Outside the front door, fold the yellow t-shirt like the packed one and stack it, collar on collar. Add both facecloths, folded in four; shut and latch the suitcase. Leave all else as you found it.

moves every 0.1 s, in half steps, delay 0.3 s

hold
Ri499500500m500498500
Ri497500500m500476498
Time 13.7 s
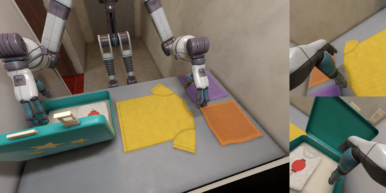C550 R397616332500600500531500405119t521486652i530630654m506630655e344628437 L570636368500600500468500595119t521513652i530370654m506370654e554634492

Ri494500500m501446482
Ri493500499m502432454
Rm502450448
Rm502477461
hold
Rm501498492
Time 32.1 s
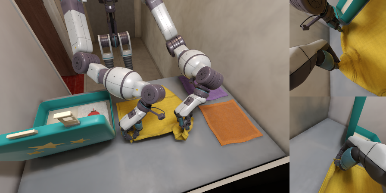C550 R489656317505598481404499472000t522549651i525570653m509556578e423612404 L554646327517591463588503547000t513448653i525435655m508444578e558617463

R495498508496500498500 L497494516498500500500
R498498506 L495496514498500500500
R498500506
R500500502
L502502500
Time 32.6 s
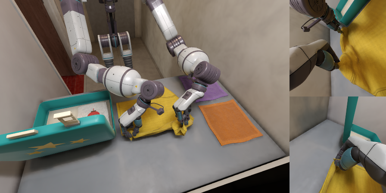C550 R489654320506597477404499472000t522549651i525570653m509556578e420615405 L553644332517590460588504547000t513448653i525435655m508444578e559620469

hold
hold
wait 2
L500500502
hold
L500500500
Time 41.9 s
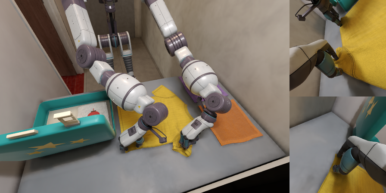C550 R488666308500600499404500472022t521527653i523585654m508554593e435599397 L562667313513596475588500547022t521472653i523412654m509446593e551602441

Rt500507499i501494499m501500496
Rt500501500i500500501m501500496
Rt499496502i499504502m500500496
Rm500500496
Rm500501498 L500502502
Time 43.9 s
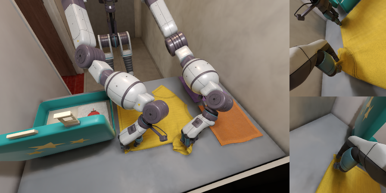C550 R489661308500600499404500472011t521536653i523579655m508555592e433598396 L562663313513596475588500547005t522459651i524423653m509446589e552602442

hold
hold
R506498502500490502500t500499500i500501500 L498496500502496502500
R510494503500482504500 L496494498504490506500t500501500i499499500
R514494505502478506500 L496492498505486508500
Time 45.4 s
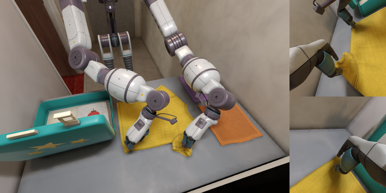C550 R495657310487599497431489428021t521529653i522587655m509555593e425602395 L559658312501599486572508569021t521471654i522413655m509446593e551602441

R502500500504464506500 L496498496505482510500
R500500500506464504500 L494500498506482506500
R498500498506464502500 L492500497504482500500
R496500496506464502500 L492498495504484498500
R494502498508466503500 L494502498504484498500
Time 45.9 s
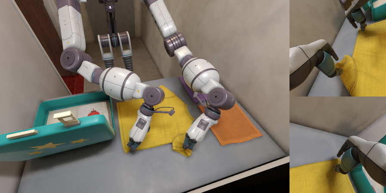C550 R495657310482598495459487410021t521529653i522587655m509555593e415602393 L558657312494600492558510581021t521471654i522413655m509446593e550603441

R492502495508466503500e453492489 L494500496504484496500
R492502495506466500500e453490489 L494502496504484496500
R490500495506468500500 L492500493504484498500
R490500495506470500500 L494500496504484498500
R490504495506472502500 L494502498504486496500
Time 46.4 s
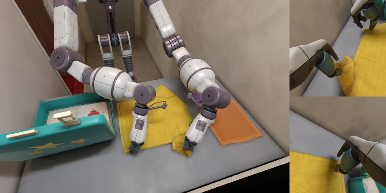C550 R494658309481598494490492401021t521529653i522587655m509555593e403601391 L556657311497600496545505589021t521471654i522413655m509446593e549606443

R490504495506472502500 L494502496502488496500
R490500493504474500500 L494500496502488498500
R488502493504478500500 L496502498504490498500
R494502498502486500500 L498500498502494498500
hold
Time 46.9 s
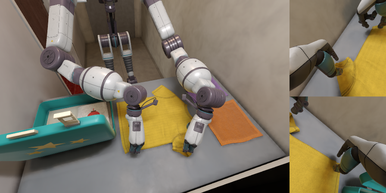C550 R491658307480598493517497402021t521529653i522587655m509555593e394599389 L555657310499600499533501594021t521471654i522413655m509446593e547607443

hold
R500500500
R498500500 L500500500
R490504501 L496504498500504500500
R482508503502500500500 L494508496500506500500
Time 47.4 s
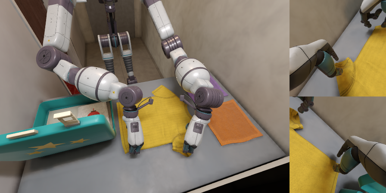C550 R491658307480598493523498403021t521529653i522587655m509555593e392599389 L555657309500600500531500595021t521471654i522413655m509446593e547607443

R478512502 L494514494500510500500
R478516502 L496520494500512500500
R484522503e486502503 L496524496500510500500
R490524501 L498526496500508502500
R496520500 L498526496
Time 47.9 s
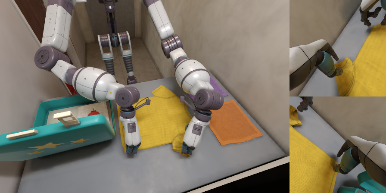C550 R487660308480598494523498403021t521529653i522587655m509555593e389599390 L554660308500600500536500593021t521471654i522413655m509446593e546606442

R498522502 L500524498
R500514500 L498516500
hold
R500498500
hold
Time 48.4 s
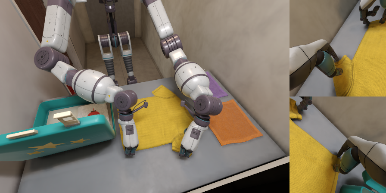C550 R485666308480598494523499403021t521529653i522587655m509555593e387601391 L553667308499600500540500592021t521471654i522413655m509446593e544604439

hold
R500502500 L500502500
R498504500 L500504500
R498506500 L500506500
R498508498 L500506500
L500506500
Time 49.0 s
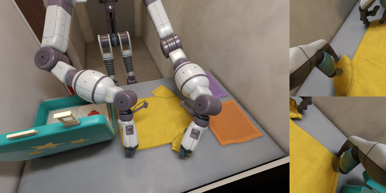C550 R485666308480598494523499403021t521529653i522587655m509555593e387601391 L553667308499600500540500592021t521471654i522413655m509446593e544604439

Rt501500500 L500508500
R498506500 L502508498
hold
Rt501499500 L500508498
Rt501499500
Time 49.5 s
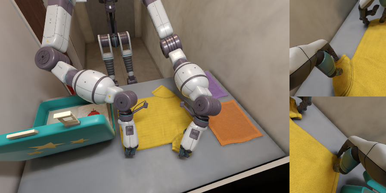C550 R485666308480598494523499403021t521529653i522587655m509555593e387601391 L553668308499600500540500592021t521471653i522413655m509446593e543604439

L500508500500500500500
hold
Rt501500500i500499500 L502508500t501497500i500503500
R498506502t500504500i500496500 L502508502t501494500i501506500
R498506504 L504506504
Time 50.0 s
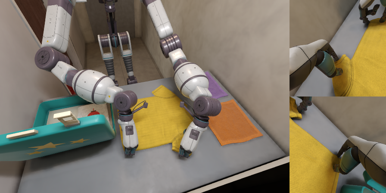C550 R485666308480598494523499403021t521529653i522587655m509555593e387601391 L553668308500600500540500592021t521471653i522413655m509446593e543604438

R498506506i500496500 L504506506t501494500i501506500
R498506506t500503500i500495500 L504506504t500495500i500506500
R498506506t500503500 L504506504t500496500i500505500
R498506506i500495500 L502506506t500495500i501506500
R498508506t500503501i501494500 L502506506t500495500i501506500
R498508506i501494500 L504506506t500495500i501506500
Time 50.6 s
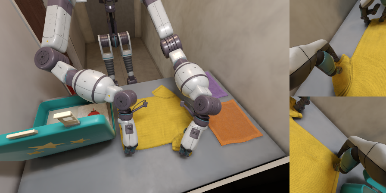C550 R484666309480598494523498403014t521534653i523583655m509555593e386602392 L554668309500600500540500592011t522464654i523421655m509446593e544605440

R497508508t500503501i501493500 L504506504t500495500i500506500
R497508508t500504500i501493500 L502506504t500495500i501506500
R497508508t500505500i501493500 L502506506t500495500i501506500
R497510508502502500500t500505500i501492500 L504508506t500495500i501507500
Rt500505500i501491499 Lt500494500i501507499
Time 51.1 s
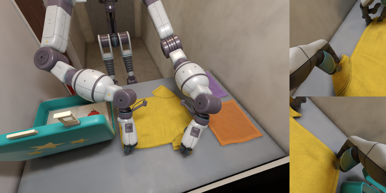C550 R484666311480598493523498403006t521539654i523577656m509555593e385602392 L554668311500600500540500592000t522458653i524429655m509446593e545607442

Rt500505500i501490499 Lt500494500i501508498
R500508502t500505500i501490498 Lt500494499i500503499
Rt500505499i501492498 L502508500t501489497i502513496m500500499
R500508500t500506499 Lt502479492i504523491m500500496
Rt501505498i501493498 Lt503471489i506531487
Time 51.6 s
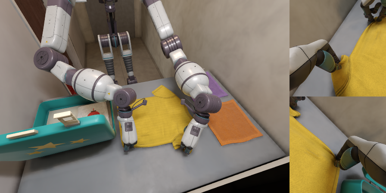C550 R483666312481598493522498403000t521546654i524569656m509555593e385602393 L555668311500600500540500592000t521453654i525432656m509446593e545607442

Rt502515495i503484495m500500497 Lm500500496
Rt503523491i505475490m500499496 Lm500500496
Rt503526489i505472488 Lm500500496
Rt503527489m500500496 Lm500500496
Rt503527490m500500496 L500506500m500500496
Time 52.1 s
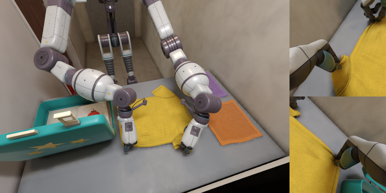C550 R483666312480598494522498403000t521547654i525567656m509555592e385602392 L555668311500600500540500592000t521453654i525434655m509446589e545607442

R500506502m500500496 L500500502500498498500m500500496
R500504502500500500500m500500496 L500494504498496496500m500500496
R500500504m500500496 L500486504498494496500
R500498504498498498500m500500496 L500480506498492496500m500499498
R498496504m500500496 L497478508498492496500m500499498
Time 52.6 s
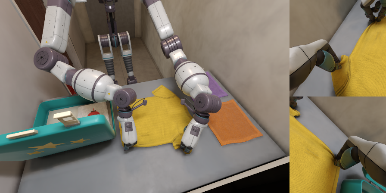C550 R483666312480598494522498403000t521547653i525566656m509554586e384602392 L555668312500600500540500592000t521453654i525433656m509446583e546608443

R496496504498500498500t502520493i503478492m500501497 L495480510498492496500
R500492504t501513496i502485495 L495476512496492494500m500499499
R500492504498500498500m500502498 L495478514496490494500
R500494506m500501499 L495480518498490494500
R497494508496500498500 L495476518498490494500
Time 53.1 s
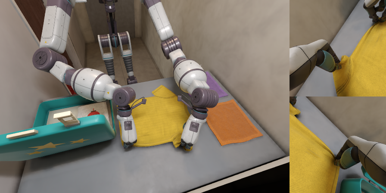C550 R483665313482598492523496403000t521548654i525567656m509554580e382603393 L554662313504600498533500594000t521453654i525434656m509445579e547612448

R497492508 L495476520496490494500
R497494510498500498500 L492476522496488494500
R497494510498500498500 L492478525496488496500
R497494510496498498500 L492478527494488496500
R497494510 L494482530494488494500
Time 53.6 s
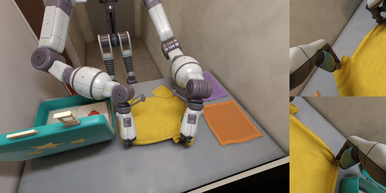C550 R483662314484598489523493403000t521547654i525566655m509556578e380603394 L553654318511599496523502597000t521453654i525434656m509444578e548618456

R497494512498500498500 L492482531494488494500
R497494512498500498500 L490484531496488496500
R497498512496500498500 L490486533496488498500
R497498512 L492490533494490498500
R497498514498500498500 L491494535494490498500
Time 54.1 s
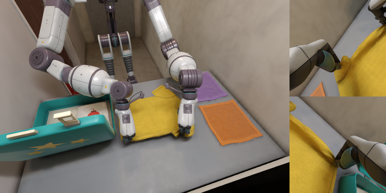C550 R482660317486598487523490403000t521547654i525566655m509556578e376604395 L551648326517598492512506599000t521453654i525434656m509444578e548625465

R497498514496500498500 L491496535494488498500
R497498514 L492498533494488498500
R497502512498498498500 L492502533494488498500
R497500510496498498500 L494504532492488499500
R497502510e488500501 L492508531494490502500
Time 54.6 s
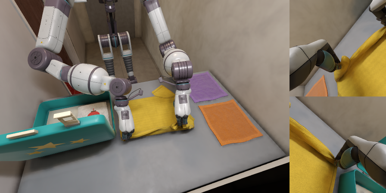C550 R482659320488598484523487404000t521547654i525566655m509556578e374605396 L549646334520597489503511599000t521453654i525434655m509444578e547630473

R497502512498500498500e490500501 L492508529494490502500
R497500510498500498500e490502503 L494508528494490502500
R497502510498500498500e492504505 L494510526494490502500
R497504508498500498500 L494512524494492502500
R499504508 L494512522494492502500
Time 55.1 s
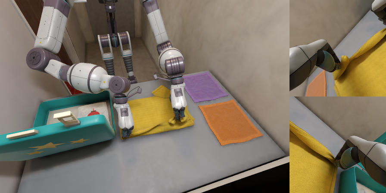C550 R481659323489598481524484404000t521547654i525566655m509556578e371606397 L548647343521597484493517598000t521453654i525434655m509444578e543636483

R499504508498500500500 L495514520496492502500
R498504506498500500500 L497512518496494502500
R498504504498500498500 L497510516496494502500
R500502504 L497510512496494502500
R500502504 L497508508
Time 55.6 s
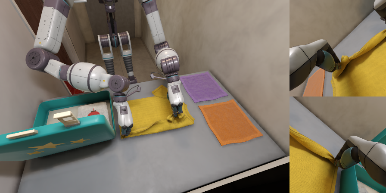C550 R480660325491597479524482405000t521547654i525566655m509556578e369607399 L546650349520596480484523596000t521453654i525434655m509444578e538642492

hold
hold
hold
hold
hold
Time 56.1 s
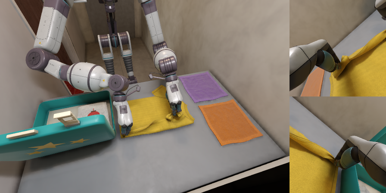C550 R480660326492597479523481405000t521547654i525566655m509556578e368607399 L546651352520596479481525595000t521453654i525434655m509444578e536643495

hold
R500502502498500500500 L498504506498496500500
R498502504 L497510512496494502500
R497504508498500498500 L495516516496492504500
R497502508496500498500 L495518518494492504500
R497506508 L495522518492490505500
R497508508498498498500 L497526520492488505500
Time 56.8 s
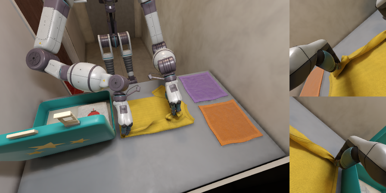C550 R480661326492597477523480405000t521547654i525566655m509556578e367608400 L545653354520595478477527594000t520453654i525434655m509444578e533645498

R500508506496498498500 L495526518492488505500
R498506506496500498500 L493528516492488505500e482508529
R500506506498500498500 L497528514494488506500e498504526
R500506504498500498500 L499524510494490506500e500502522
R500508504 L497524508494492506500e489506517
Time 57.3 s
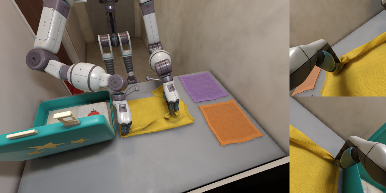C550 R480662328494597475524477406000t521547654i525566655m509556578e366609402 L544659358517595473467531589000t520453654i525434655m509444578e527648504

R498504502498500500500 L498516504496494504500
L498510502498496502500
hold
hold
hold
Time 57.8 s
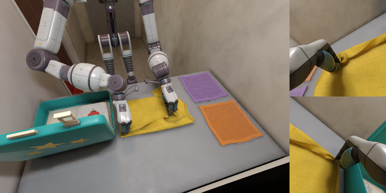C550 R479664329495596473523475406000t521547654i525566655m509556578e365610403 L543664360515594469459534585000t520453654i525434655m509444578e525649510

hold
hold
R500500502504500500500 L498498502506500502500i505529488
R500498504508500501500t501507497i501494497m500499503 L498498504510500505500t503482493i503518493m500501503
R500496504508500501500t500494499i498509500m500498509 L500496504512500505500t502501498i500497499m500502509
R500498504508500501500t500485499i497518499m500499508 L500498504512500505500t501515499i498483499m500501508
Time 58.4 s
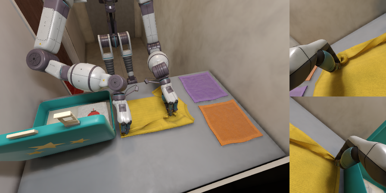C550 R479663329495596473523475406000t521547654i525566655m509556578e365610403 L543665360515594469458534584000t520453654i525434655m509444578e524649510

R498498504508500501500t500485500i497521499m500498510 L498496504512500507500t501518500i498480499m500502510
R498496504510500501500t500488500i498517500m500500504 L498498504512500507500t501517500i498481499m500500507
R498496504510500501500t500495500i499506500m500500503 L498496502512500505500t500507500i499492500
R500496504510500501500t500499500m500501503 L500496502512500505500t500501500i500499500
R500498504510500501500e503488492 L500498504512500505500
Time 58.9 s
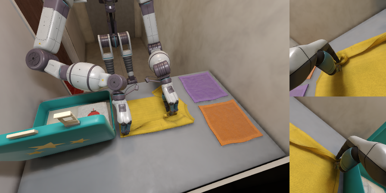C550 R479663331494598481524483404015t521533653i523583655m509553589e365609402 L542664361510597480457523587014t521466653i523418655m509447589e526648505

R500498504510500501500i500499500e503488490 L498500504512500507500i500502500
R498498504508500501500 L498496504512500507500
R498502506508500503500 L498500504512500505500
R500498502506500500500
L500498500
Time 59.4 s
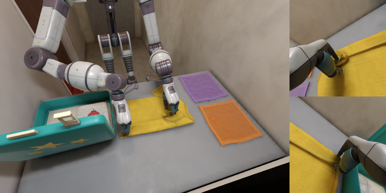C550 R479662332494599490524491403019t521531653i522586655m509554593e365607400 L542664363505599490456511589019t521470653i523414654m509446592e527647500

hold
hold
hold
R500496500 L500502504502498502500e514496501
R500492500502500502500 L497504508504496502500e522494502
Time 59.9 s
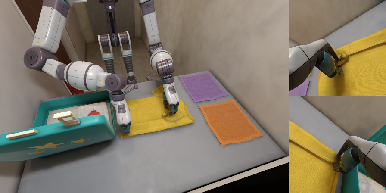C550 R479662333494600493524495403019t521531653i522586655m509554593e365607400 L541663363503600494456507589019t521470653i523415654m509446592e527646499

R500488500504500502500 L495502510504496502500e522494502
R500488502504502502500 L493502510504494502500e516494501
R500488502504502502500 L493502512506494504500e508498499
R500486504504500502500 L491502513506494504500
R500488506504500502500 L491504517506496502500
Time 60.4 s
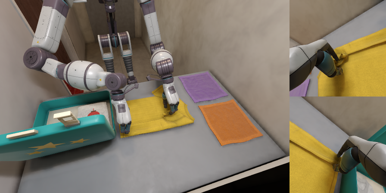C550 R478661333492600495524497403019t521531653i522586655m509554593e366606399 L540664365502600496453504588019t521470653i523415654m509446592e532645499

R499486510 L489500517
R497488518502500500500 L487498519502498500500
R494488524 L484500521
R494486528 L484500521
R494488532 L484502521
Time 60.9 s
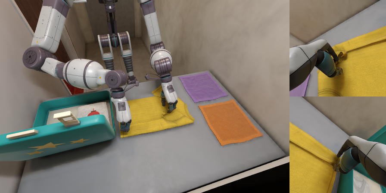C550 R478657334491600497523499403019t521531653i522586655m509554593e366605398 L538664369500600500450500587019t521470653i523415654m509446592e531646500

R494494532 L486500521
R494496532e488500505 L486500521
R492498533e486498505 L486498521500498500500
R492500533 L488496521500496500500
R494502534 L489488519500496500500
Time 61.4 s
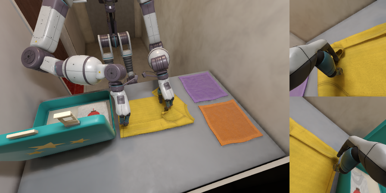C550 R477654342491600498523500403019t521531653i522586655m509554593e363606400 L534664374500600500449500586019t521470653i523415654m509446592e529647505

R492502533 L491486519500494500500
R492500531 L493482516
R492500527 L493482516502496500500
R494500526 L493482512502496500500
R494500522 L495486510500496500500
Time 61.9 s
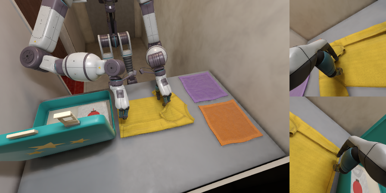C550 R475654351491600498523500403019t521531653i522586655m509554593e359606402 L531662380500600500446500584019t521470653i523415654m509446592e526648509

R497500514 L498492506
hold
hold
hold
hold
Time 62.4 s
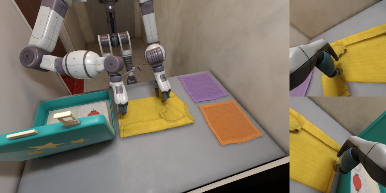C550 R473654357491600498523500403019t521531653i522586655m509554593e357608404 L530658383500600500444500583019t521470653i523415654m509446592e525649509

R495500510t500498500i500501500 L501500516500498500500t500502500i499498500
R490500521500500498500e486498505 L503500534500494500500
R488502531e479500509 L505502546500492500500
R487504535500500498500i500501500e479502512 L504500552500492500500
R487508537502498496500 L504504554502492500500
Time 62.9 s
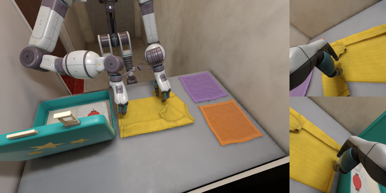C550 R472654358491600498523500403020t521530653i522586655m509554593e356608404 L530658385500600500443500582020t521470653i522414654m509446592e524649512

R485510537 L504506552502492500500
R487512535 L502508548502490500500
R488514533500500498500 L503508546500490500500
R490516529 L499512538500494500500e497500540
R492518523 L498516532502496500500
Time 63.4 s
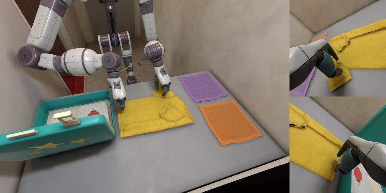C550 R470656367494600498524500403021t521529653i523587655m509554593e351608408 L531659398500600500437500578022t521472653i522413655m509446592e523650523

R495520520 L498516524
R495516514 L499512516500498500500
R497512508 L499508510
hold
hold
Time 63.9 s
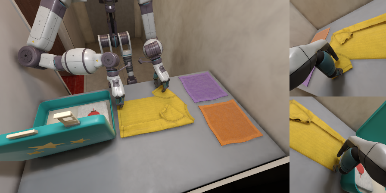C550 R467661375495600498524500403021t521529653i523587655m509554593e347611413 L531662408499600500433499574022t521472653i522413655m509446592e520650534

L500502498
hold
R498508500 L500508500
R498514500e496496500 L500516500
R498518500 L502520502
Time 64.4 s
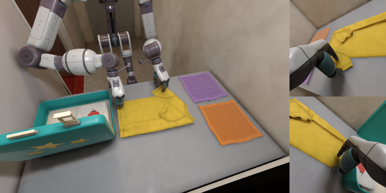C550 R467662375495600498524500403021t521529653i523587655m509554593e347612413 L531663409499600500433499574022t521472653i522413655m509446592e520650535

R498516498 L502518500
R498514500 L500514500
hold
hold
hold
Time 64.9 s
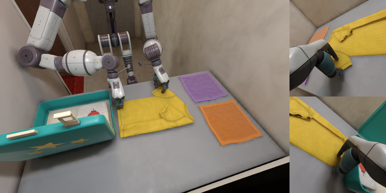C550 R466665375495600499524500403021t521529653i522587655m509554593e347611413 L531667409500600500433499574022t521472653i522413655m509446592e520650536

hold
R500502500
R500506500 L500504500
R500506498 Li500500501
R500506498
R500506500 L500506500
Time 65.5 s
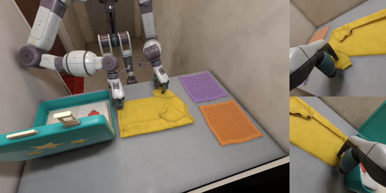C550 R466666375495600498524500403021t521529653i523587655m509554593e347612414 L531667409500600500433500574022t521472653i522413654m509446592e520650537

hold
hold
Rt500502500i500499500 Lt500498500i500504500
R500506496t500505500i500495500 L502506498t500495500i501507500
R500506494 L504504496
R500506494t500505500 L504504494t500495500i501508500
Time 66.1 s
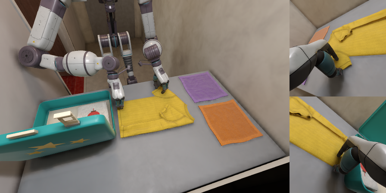C550 R466666375495600498524499403021t521529653i523586655m509554593e347612414 L531667409500600499433500574021t521471653i522413655m509446592e520650537

R502504494t500504500i500495500 L504506494t500495500i501507500
R502504494t500504500 L504506494i501507500
R502506494t500504500i500496500 L504504496t500496500i501508500
R502506494t500504500i501495500 L504504496t500495500i501507500
R502504494t500504500 L504506494t500495500i501508500
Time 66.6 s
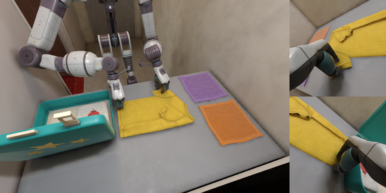C550 R467666374495600498524499403012t521535653i523580655m509554593e347612414 L532667408500600499433500574010t521465653i523422656m509446592e520650536

R502504494t500504500i500496500 L504506494t500495500i501508499
R502506494t500504500i500496500 L504504494t500495500i501508499
R502506494t500505500i501496500 L504504494t500495500i501507498
R502506494502498500500t500505500i501497501 L504504494t500494500
Rt500505500i500497501 Lt500493499
